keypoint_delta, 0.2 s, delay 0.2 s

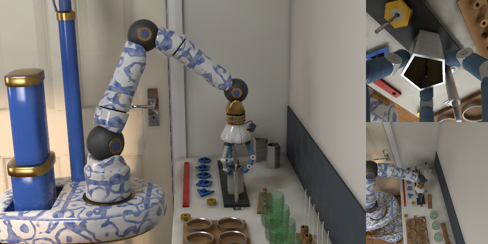R 148 619 1722, -1 100 0, 32 1 -95, 44, tips 0 -31 146, 26 14 146, -26 14 146. Base. Camera 720, -1 26 97, 100 3 0

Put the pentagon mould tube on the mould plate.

R500508500504500486495500514t500507497i495495498m507495498 B500500500
